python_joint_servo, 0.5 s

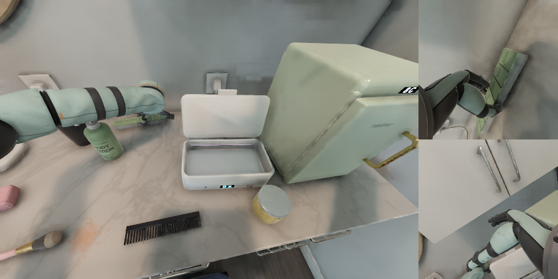R joints 126 79 -41 126 -139 104 -65, 473 -110 434, 56 78 -27, 80 -60 -6, 81, tips 13 -10 103, 18 89 104, 3 90 105. L joints 113 38 -96 69 84 -93 92, 729 149 19, 3 44 -90, -99 -13 -10, 32, tips 13 -16 104, 18 -61 105, 3 -62 105. Torso joints 110. Camera 251 -18 387, 67 -16 -73, -18 -98 6
right.servo_j([2.207, 1.387, -0.724, 2.204, -2.432, 1.819, -1.133])
right.gripper.move(0.081)
right.move_thumb(0.013, -0.010, 0.103)
right.move_index(0.018, 0.089, 0.104)
right.move_middle(0.003, 0.090, 0.105)
left.servo_j([1.977, 0.656, -1.675, 1.200, 1.458, -1.620, 1.608])
left.gripper.move(0.032)
left.move_thumb(0.013, -0.016, 0.104)
left.move_index(0.018, -0.061, 0.105)
left.move_middle(0.003, -0.062, 0.105)
torso.move(0.110)

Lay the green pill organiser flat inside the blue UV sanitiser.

right.servo_j([2.212, 1.387, -0.724, 2.203, -2.432, 1.822, -1.135])
left.servo_j([2.016, 0.718, -1.533, 1.259, 1.520, -1.784, 1.583])
left.gripper.move(0.018)
left.move_thumb(0.014, -0.026, 0.103)
left.move_index(0.018, -0.055, 0.104)
left.move_middle(0.003, -0.058, 0.104)
torso.move(0.109)
